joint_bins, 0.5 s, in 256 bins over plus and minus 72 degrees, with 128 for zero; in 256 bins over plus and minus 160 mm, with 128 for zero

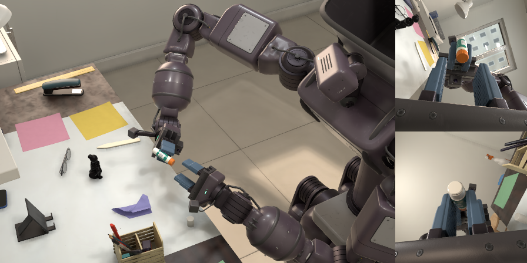R joints 109 94 -107 117 65 54 -105, 674 -231 164, 44 86 25, 48 0 -87, 17. L joints 56 3 -25 109 -123 26 23, 652 -160 151, 43 -87 25, -50 0 86, 40. Torso joints 75. Camera 1140 818 1198, -37 -68 -64, -88 48 -1

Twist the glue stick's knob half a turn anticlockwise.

128 128 128 128 128 128 128 25 129 124 130 126 129 130 133 94 128
